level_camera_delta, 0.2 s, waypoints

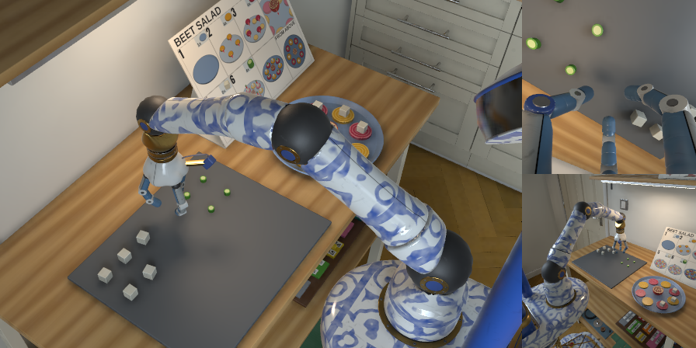R -192 1055 859, 1 100 0, -43 0 -90, 43, tips 0 -30 146, 26 15 147, -26 15 146. Base. Camera 1127, 0 75 66, 100 0 0

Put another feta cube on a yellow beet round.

R465502464500498500501t500500500i499500500m501500500 B500500500
